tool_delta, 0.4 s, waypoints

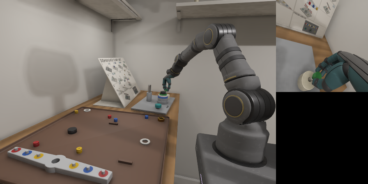R 192 207 977, 0 100 0, -40 0 92, 14, tips 13 23 104, 20 49 106, 5 49 105. Base. Camera 283, 1 23 97, 100 -3 0

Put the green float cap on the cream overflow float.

R502499501500501500487t501508498i499495499m501496498 B500500500
